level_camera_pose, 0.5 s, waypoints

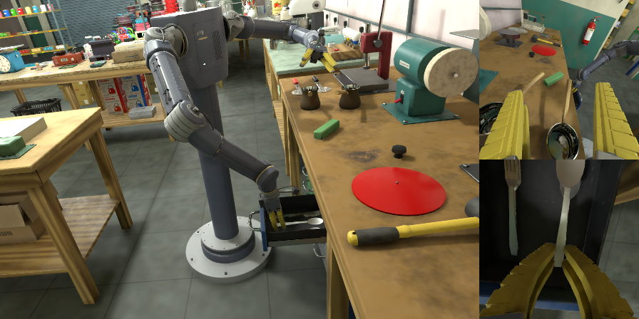R 55 837 1012, 16 99 0, 0 0 -100, 11. L 307 354 1467, -12 30 -95, -95 -32 2, 110. Camera 885, -6 46 88, 99 12 0
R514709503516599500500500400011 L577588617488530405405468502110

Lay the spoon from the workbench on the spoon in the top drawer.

R513718502517599500500500400004
